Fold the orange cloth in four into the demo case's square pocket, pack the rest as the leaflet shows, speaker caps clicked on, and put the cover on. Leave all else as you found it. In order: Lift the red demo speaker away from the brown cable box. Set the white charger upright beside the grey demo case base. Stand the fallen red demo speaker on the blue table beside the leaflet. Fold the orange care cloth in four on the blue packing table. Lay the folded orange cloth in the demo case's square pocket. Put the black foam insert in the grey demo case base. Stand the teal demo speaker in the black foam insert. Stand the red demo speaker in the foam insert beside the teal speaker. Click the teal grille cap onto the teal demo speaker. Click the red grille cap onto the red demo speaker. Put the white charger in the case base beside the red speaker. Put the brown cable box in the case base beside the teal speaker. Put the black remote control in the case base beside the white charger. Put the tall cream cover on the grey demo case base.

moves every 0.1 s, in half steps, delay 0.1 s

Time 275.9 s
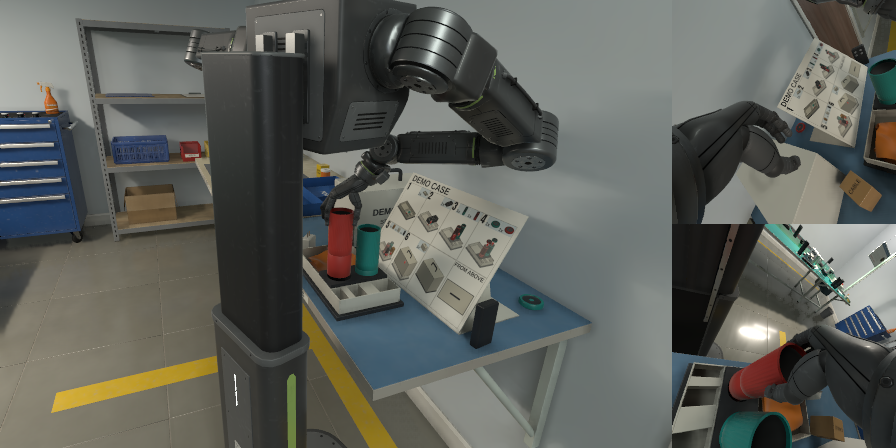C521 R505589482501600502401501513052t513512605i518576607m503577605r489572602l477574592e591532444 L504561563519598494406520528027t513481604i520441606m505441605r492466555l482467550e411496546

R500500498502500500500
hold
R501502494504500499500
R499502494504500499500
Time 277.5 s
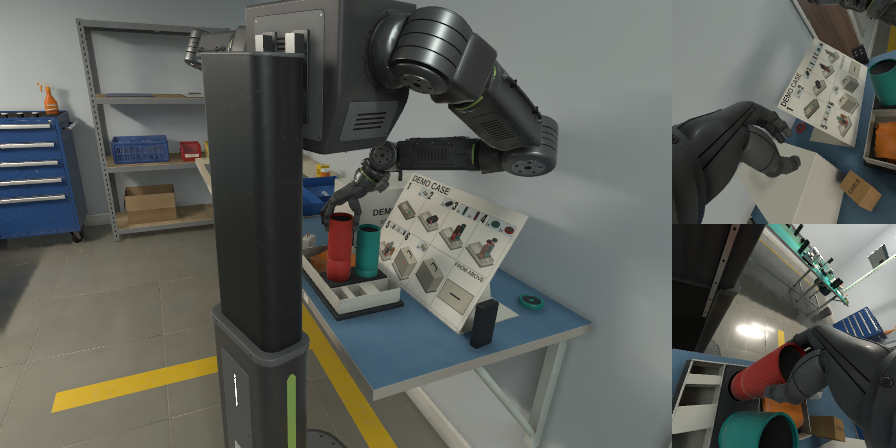C521 R505592482501600505401501513052t513512605i518576607m503576605r489572602l477574592e590534442 L503561563519598494406520528027t513481604i520441606m505441605r492466555l482467550e411496546

hold
hold
hold
hold
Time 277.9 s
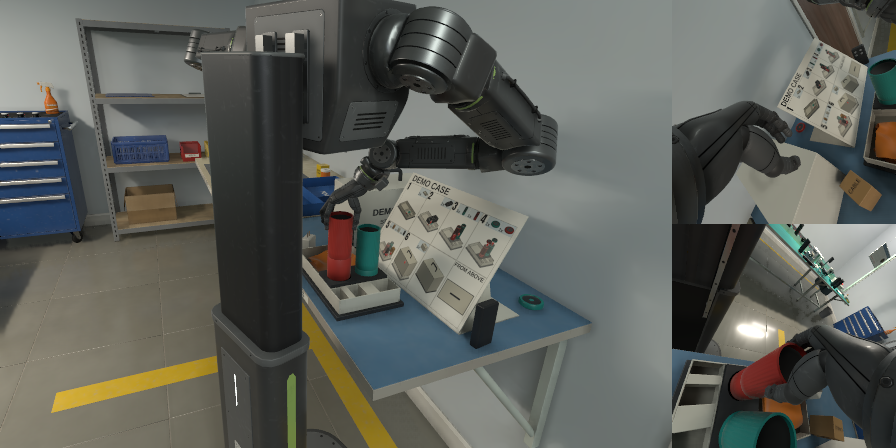C521 R505592482502600505401501512052t512512605i518576607m503577605r490572602l477574592e590534443 L503561563519598494406520528027t513481604i520441606m505441605r492466555l482467550e411496546

R502498498
R502494498
hold
R499496496498500498500
R499496496
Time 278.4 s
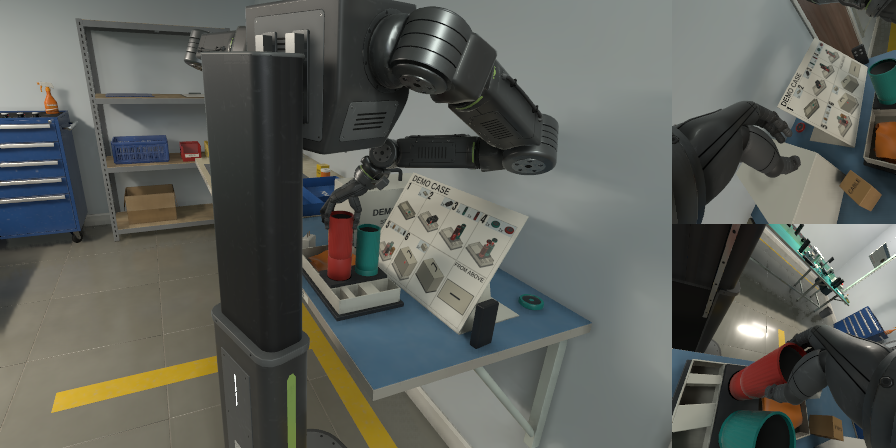C521 R505591482502600504401502512052t512512604i518576607m503577605r490573602l477574592e590534443 L503561563519598494406520528027t513481604i520441606m505441605r492466555l482467550e411496546

R499494496498500498500i498485500r501494500
R499492496498500498500
hold
R500500498
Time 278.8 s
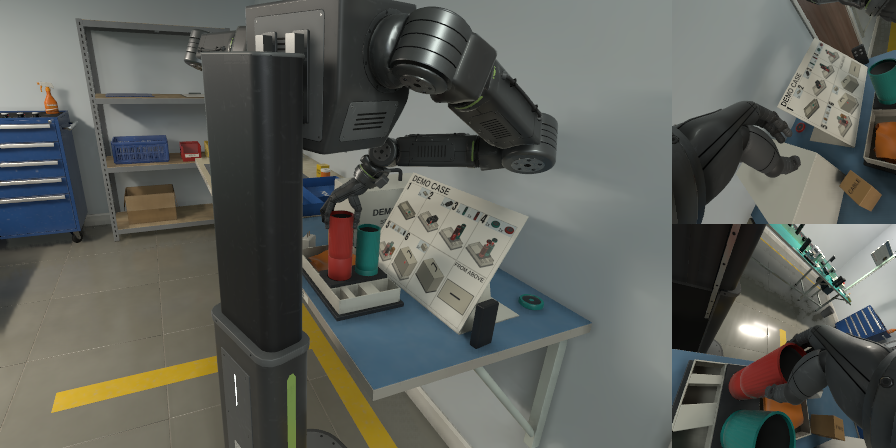C521 R505591481503600503401503512052t512512604i518576607m503577605r490572602l477574592e590533443 L503561563519598494406520528027t513481604i520441606m505441605r492466555l482467550e411496546

R500506498
R500510498
R499510496
R501514496
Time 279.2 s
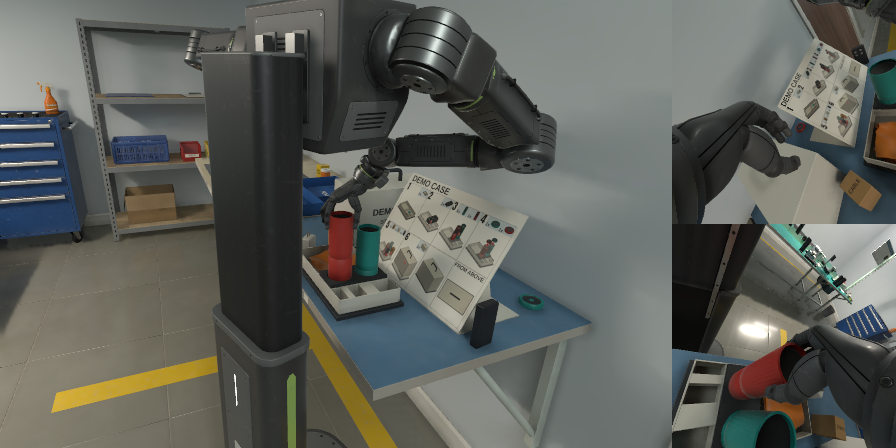C521 R505591482503600503401503512052t512512604i518576607m503577605r490572602l477574592e590534443 L503561563519598494406520528027t513481604i520441606m505441605r492466555l482467550e411496546

R501516496
R499496496t503539486
R499494496
hold
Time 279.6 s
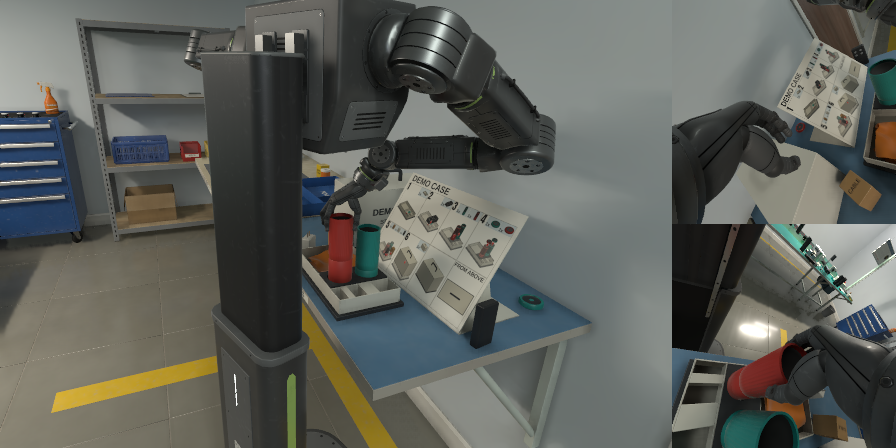C521 R505593482503600502401503512053t511512604i518576607m503577605r490573602l477574592e590534443 L503561563519598494406520528027t513481604i520441606m505441605r492466555l482467550e411496546

hold
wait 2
R501498496
R501496496
R501492496
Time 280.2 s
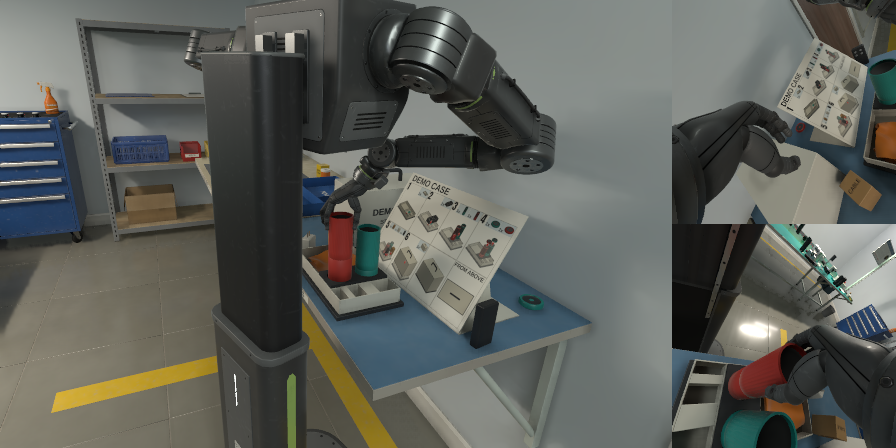C521 R505592481503600503401503512053t512512604i518576607m503577605r490572602l477574592e590534443 L503561563519598494406520528027t513481604i520441606m505441605r492466555l482467550e411496546

R499494496502500502500
R499496496504500501500t504540486i497485500
R499496496506500501500
R499494496
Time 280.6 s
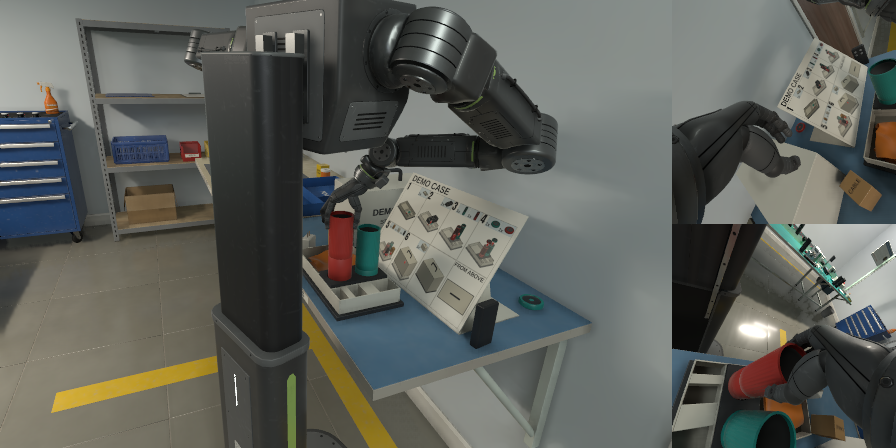C521 R505591481503600504401502512053t514511605i517576607m503577605r490572602l477574592e590534443 L503561563519598494406520528027t513481604i520441606m505441605r492466555l482467550e411496546

R499494496504500501500t501540486r501496500
hold
R500500498
R500506498
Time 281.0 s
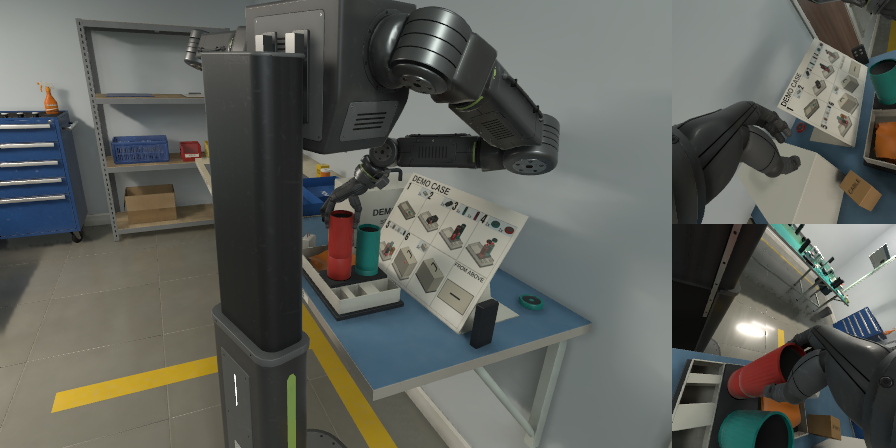C521 R505591481502600506401502512053t514511605i517576606m503576605r490572602l477574592e591534442 L503561563519598494406520528027t513481604i520441606m505441605r492466555l482467550e411496546

R500510498
R499512496
R499514496
R499518496
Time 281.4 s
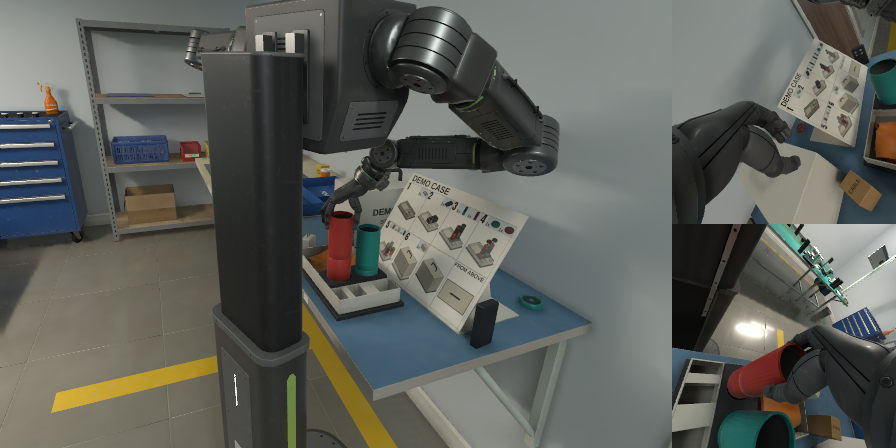C521 R505592482502600506401501512053t514511605i517576606m503576605r490572602l477574592e590534442 L503561563519598494406520528027t513481604i520441606m505441605r492466555l482467550e411496546

R500496498
hold
hold
R499496496
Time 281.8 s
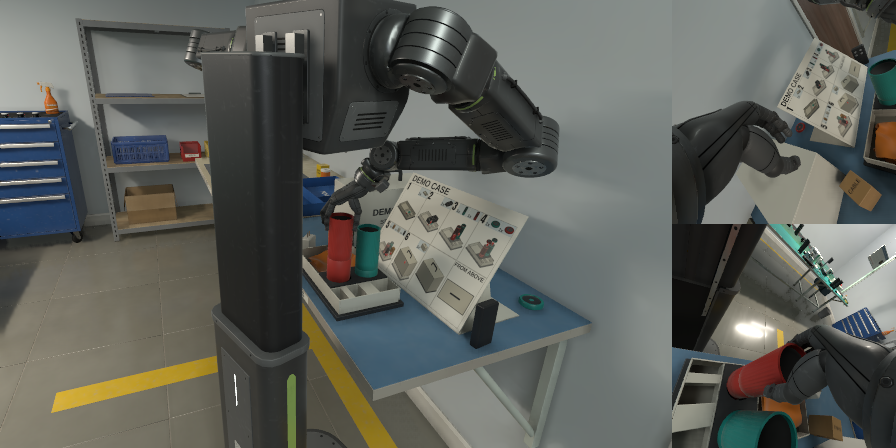C521 R505592482502600506401501512053t514511605i517576606m503576605r490572602l477574592e590534442 L503561563519598494406520528027t513481604i520441606m505441605r492466555l482467550e411496546

Rt500540486i499485500r501495499
hold
hold
R501496496r501496500
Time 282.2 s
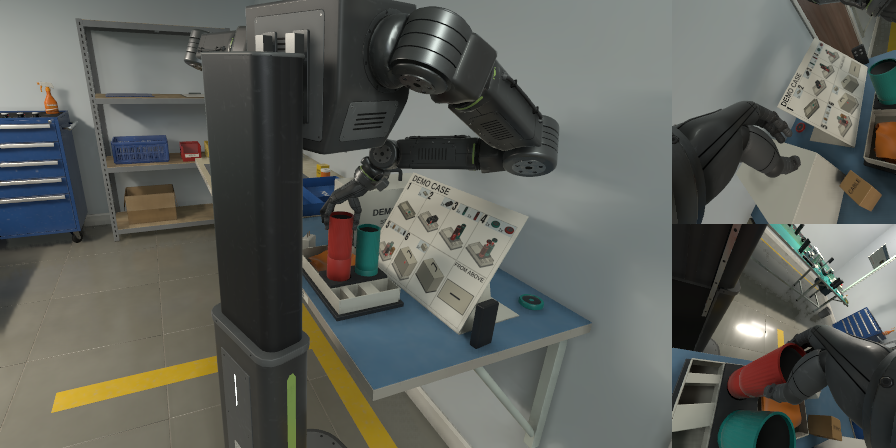C521 R505591481502600506401501512053t513511605i517576606m503576605r490572602l477574592e590534442 L503561563519598494406520528027t513481604i520441606m505441605r492466555l482467550e411496546

R499492496
R499492496502500498500
R499492496501500496500
hold
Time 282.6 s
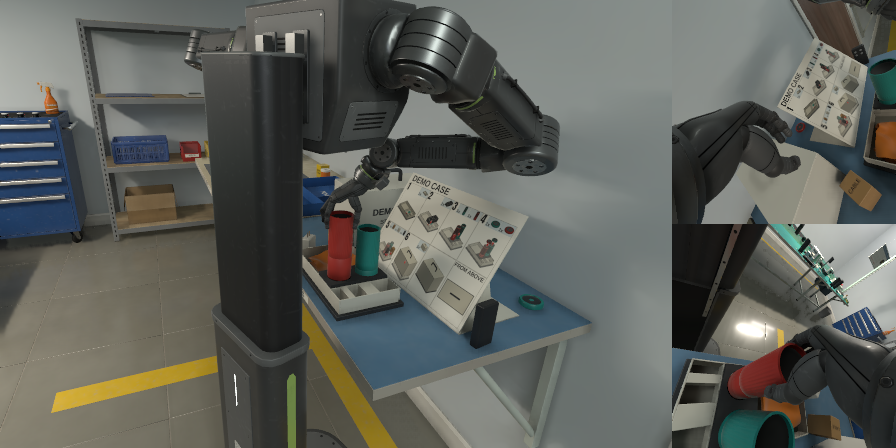C521 R505591481503600506401502512053t513512605i517576607m503577605r490572602l477574592e591534442 L503561563519598494406520528027t513481604i520441606m505441605r492466555l482467550e411496546

hold
R500502498
R500508498
R499512496
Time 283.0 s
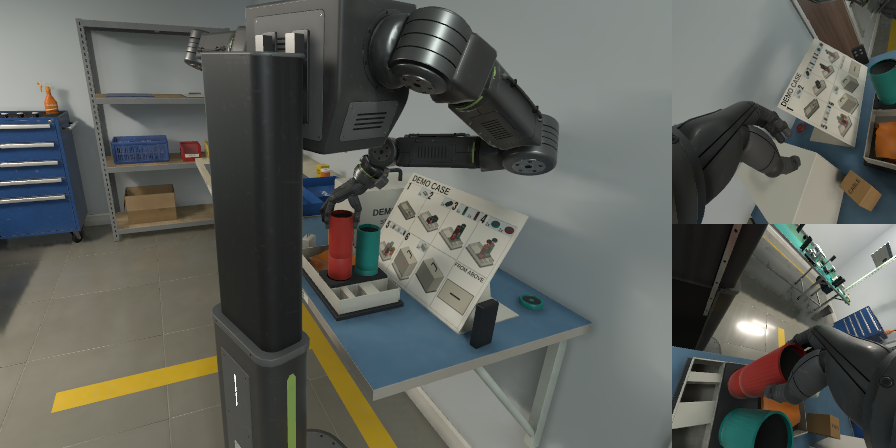C521 R505591481504600506401503512053t513512605i517576607m503577605r490572602l477574592e590534442 L503561563519598494406520528027t513481604i520441606m505441605r492466555l482467550e411496546

R499512496
R499514496
R500516498
R502496498
